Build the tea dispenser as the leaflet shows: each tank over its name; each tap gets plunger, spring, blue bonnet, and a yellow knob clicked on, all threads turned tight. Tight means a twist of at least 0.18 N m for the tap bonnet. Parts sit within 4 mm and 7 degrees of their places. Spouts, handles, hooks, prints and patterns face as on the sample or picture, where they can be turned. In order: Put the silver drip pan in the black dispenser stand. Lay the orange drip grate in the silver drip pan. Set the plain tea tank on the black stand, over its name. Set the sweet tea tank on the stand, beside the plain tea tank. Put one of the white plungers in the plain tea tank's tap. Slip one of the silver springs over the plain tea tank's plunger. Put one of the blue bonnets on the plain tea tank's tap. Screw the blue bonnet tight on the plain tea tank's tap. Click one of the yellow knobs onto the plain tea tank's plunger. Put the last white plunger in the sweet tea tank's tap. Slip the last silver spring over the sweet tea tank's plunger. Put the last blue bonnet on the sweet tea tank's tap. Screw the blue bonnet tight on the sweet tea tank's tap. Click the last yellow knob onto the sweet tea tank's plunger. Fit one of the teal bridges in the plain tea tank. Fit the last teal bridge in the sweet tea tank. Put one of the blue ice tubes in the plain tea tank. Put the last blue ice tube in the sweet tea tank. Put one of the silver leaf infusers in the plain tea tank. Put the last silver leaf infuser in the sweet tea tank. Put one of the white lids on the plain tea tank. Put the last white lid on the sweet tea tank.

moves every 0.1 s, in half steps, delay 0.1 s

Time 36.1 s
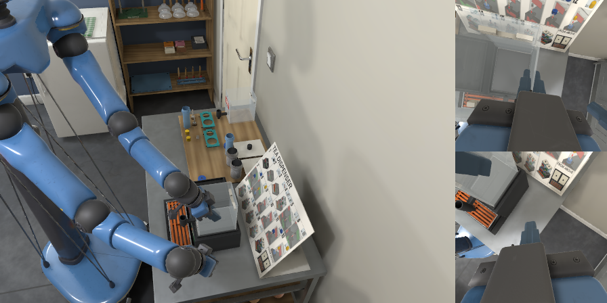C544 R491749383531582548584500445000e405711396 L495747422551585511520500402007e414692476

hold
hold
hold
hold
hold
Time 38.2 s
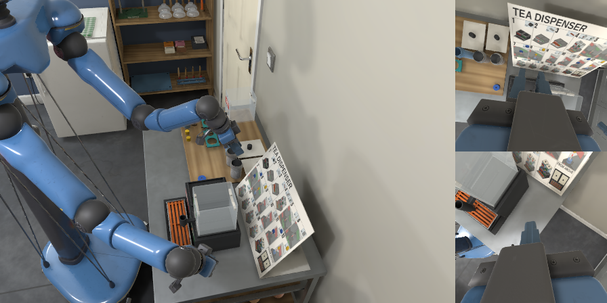C544 R491749383531582548584500445000e405711396 L515715478547588510520500402024e427705504

L507500606
L501502607
L496506607
L494510606
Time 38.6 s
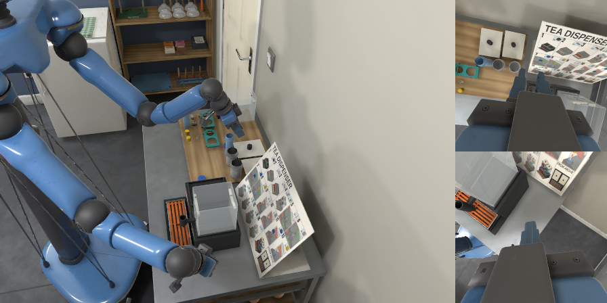C544 R491749383531582548584500445000e405711396 L516716502546588509521500402024e427711517

L492512607501500502500
L492512607
L493514605
L493518605
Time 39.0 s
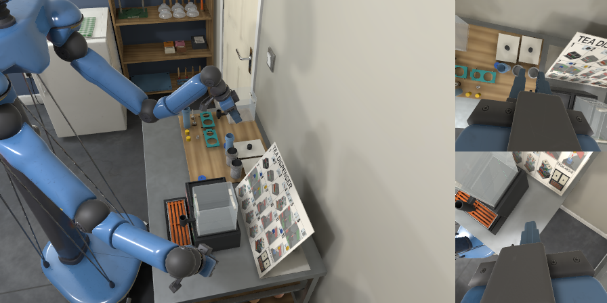C544 R491749383531582548584500445000e405711396 L514719526545589509521500402024e425717530

L495522606
L499526604501500502500
L500528601
L500534601
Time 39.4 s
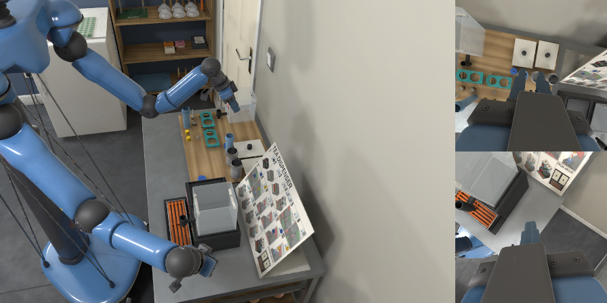C544 R491749383531582548584500445000e405711396 L513725549545589510521500402024e423720541

L502536600498500501500
L503538599499500503500
L505542598
L509546597
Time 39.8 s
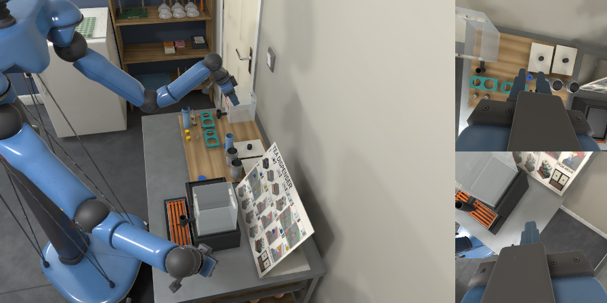C544 R491749383531582548584500445000e405711396 L514734571543590509520500402024e421720552

L508550595501498502500
L509550592
L510550591500500500500
L510552591500500500500
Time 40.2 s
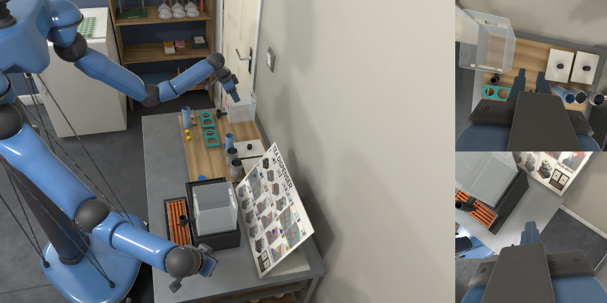C544 R491749383531582548584500445000e405711396 L517745592542590509521500402024e421718561

L509546579501500502500
L508534559
L505520536500500500500
hold
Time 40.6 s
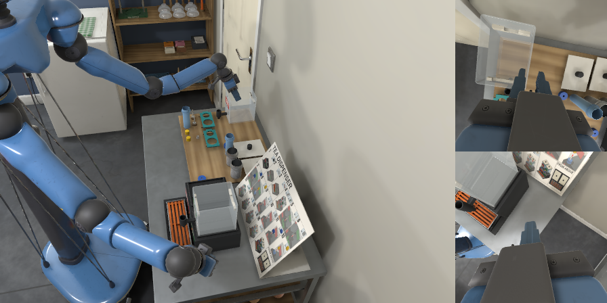C544 R491749384531582548584500445000e405711396 L518754606541591509521500402024e422714568

L500498500
hold
hold
L500500500
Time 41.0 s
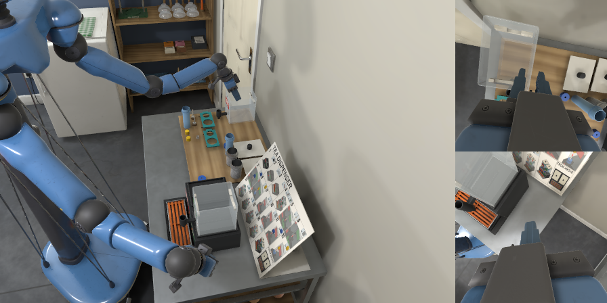C544 R491749383531582548584500445000e405711396 L518754606541591509521500402024e422714568

L503502501
L511516504
L520534503
L524548503
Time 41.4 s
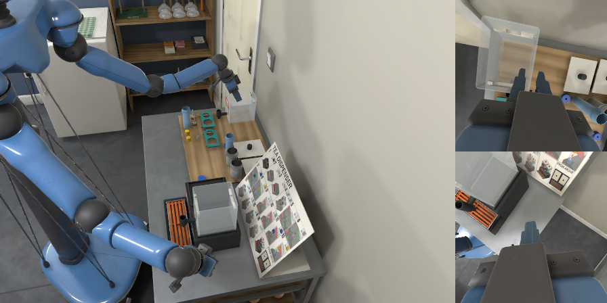C544 R491749383531582548584500445000e405711396 L521758607541591509521500402024e424712568

L523554506
L521550505
L517542503
L508524503
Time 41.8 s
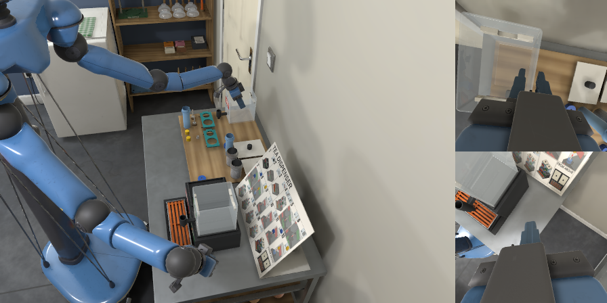C544 R491749384531582548584500445000e405711396 L525769607541591509521500402024e429706570

hold
hold
hold
L500500500
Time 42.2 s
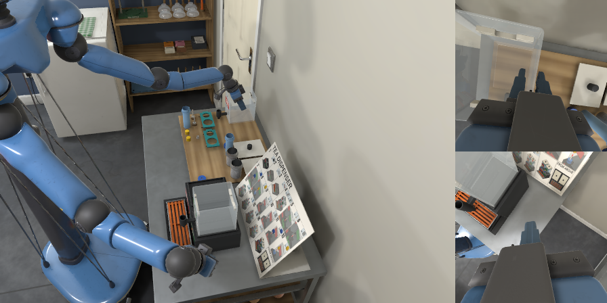C544 R491749383531582548584500445000e405711396 L525770608541591509521500402024e429705570

hold
L500498500500500500476
hold
hold
hold
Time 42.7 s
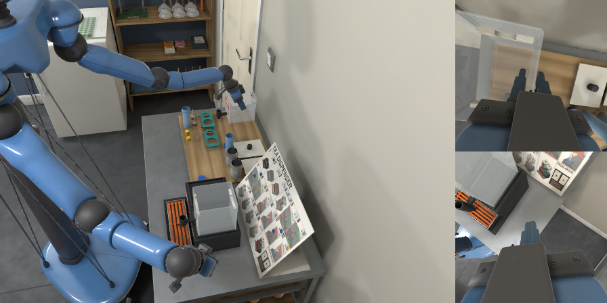C544 R491749383531582548584500445000e405711396 L526770608541591509521500402009e429705570

L500500500
hold
L499490489
L502472472
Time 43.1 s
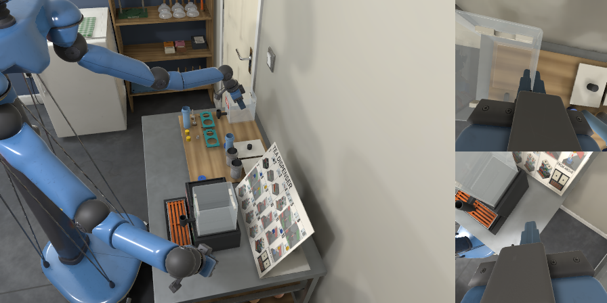C544 R491749384531582548584500445000e405711396 L525769607541591508521500402007e429706569

L501448453
L492430435
L481428422
L474430419
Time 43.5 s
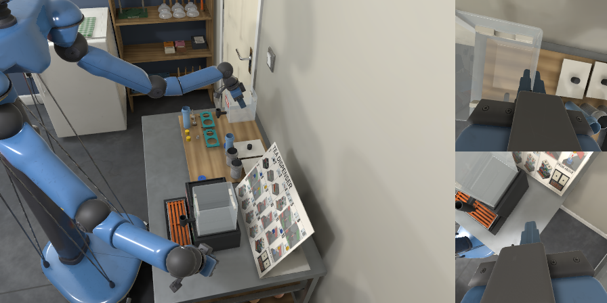C544 R491749384531582548584500445000e405711396 L524757593541591509521500402007e425714562

L471436421
L469438421
L467440418
L468442415
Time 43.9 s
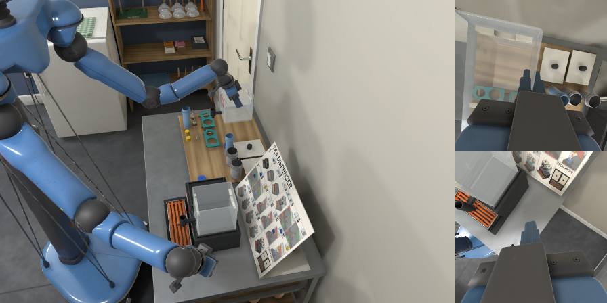C544 R491749384531582548584500445000e405711396 L517743576541591509521500402007e421720553

L471448412
L471456407
L472462404
L473470402
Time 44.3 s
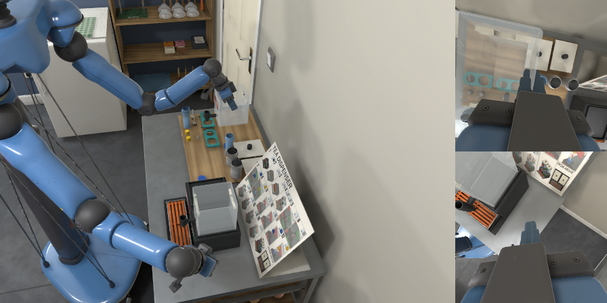C544 R491749383531582548584500445000e405711396 L511734555541591509521500402007e419723544

L472478400
L473484399
L474488396
L474492396
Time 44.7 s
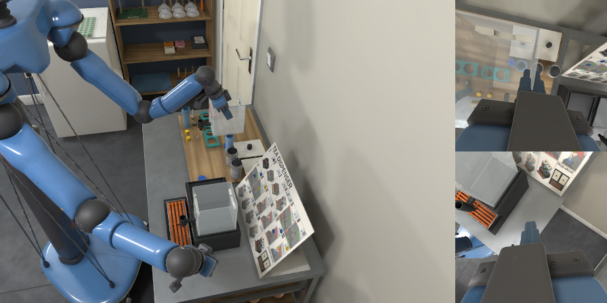C544 R491749384531582548584500445000e405711396 L505730533541591509521500402007e417725534

L475494398
L475496398
L475498398
L477502397
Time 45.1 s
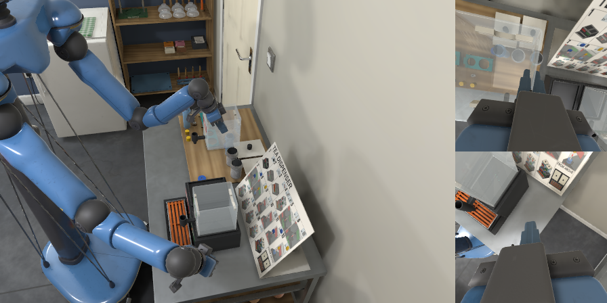C544 R491749383531582548584500445000e405711396 L500730510541591509521500402007e414725523

L478504399
L478504399
L478506399
L478508399
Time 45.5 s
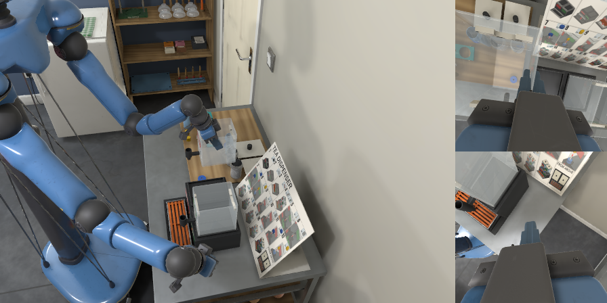C544 R491749383531582548584500445000e405711396 L495732487541591509521500402007e412724513

L478510399
L480510398
L481510404
L482508415
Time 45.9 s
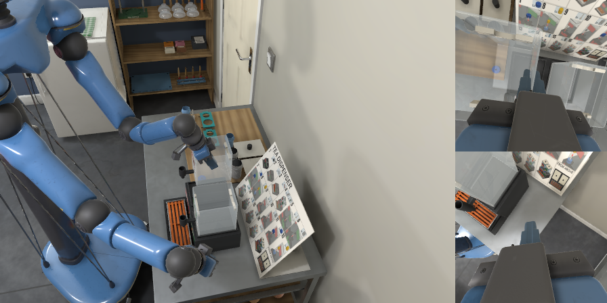C544 R491749383531582548584500445000e405711396 L491735465541591509521500402007e410720502

L484514438
L492524466
L496524488
hold
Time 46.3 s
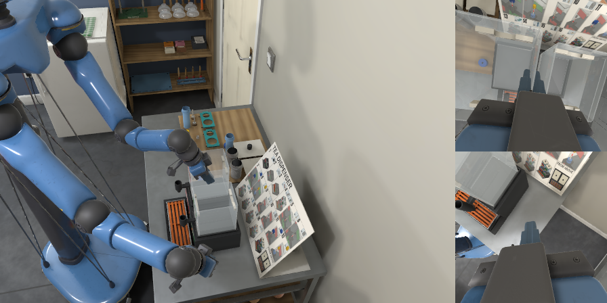C544 R491749383531582548584500445000e405711396 L489740455542591508521499402007e409719498

hold
hold
hold
hold
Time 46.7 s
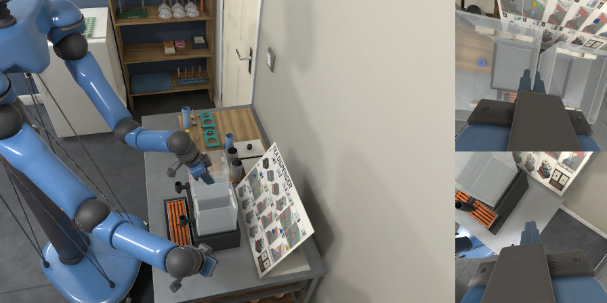C544 R491749383531582548584500445000e405711396 L489740456542591508521499402007e409719498

L498496501503500501500
hold
hold
L496506502
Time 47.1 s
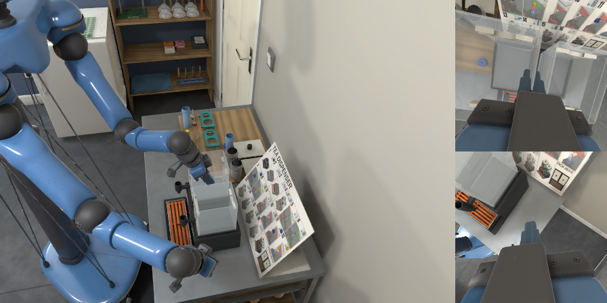C544 R491749383531582548584500445000e405711396 L489740456541591509521500402007e409719498

L494516501
L494518501500502500500
L498516501
L501514502
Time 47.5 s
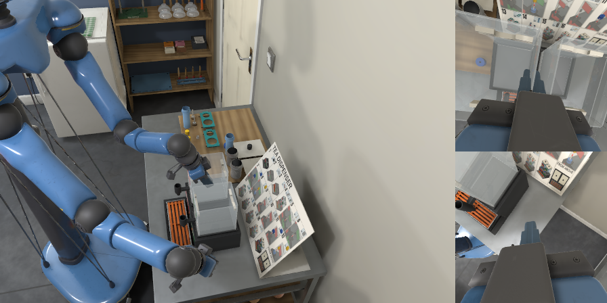C544 R491749383531582548584500445000e405711396 L488744456541591508520500402007e407720499

L498514501
L496516502
hold
hold
L496502502
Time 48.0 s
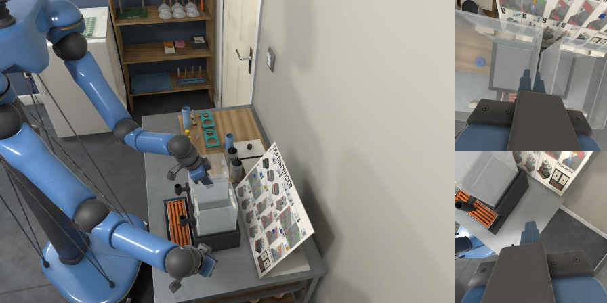C544 R491749383531582548584500445000e405711396 L488744456541591508520500402007e408720499

L496488502
L500476500
L500468500
L498478501
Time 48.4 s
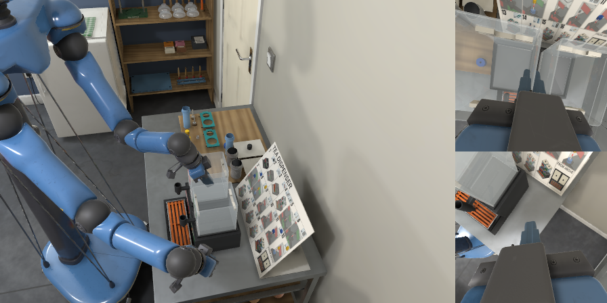C544 R491749383531582548584500445000e405711396 L488741456541591508520500402007e408719499

hold
hold
hold
L501506502
L501516502
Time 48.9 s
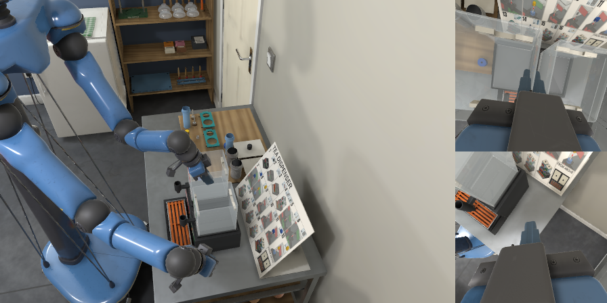C544 R491749383531582548584500445000e405711396 L488740456541591508520500402007e408719499

L499518503
L498516501
L500514500
L500514500
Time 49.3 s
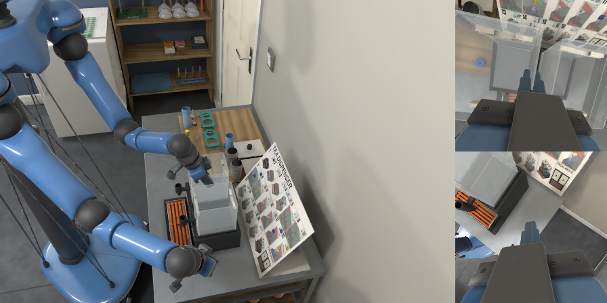C544 R491749383531582548584500445000e405711396 L489745456541591508520500402007e407720500

hold
hold
hold
L498500501500500500513
hold
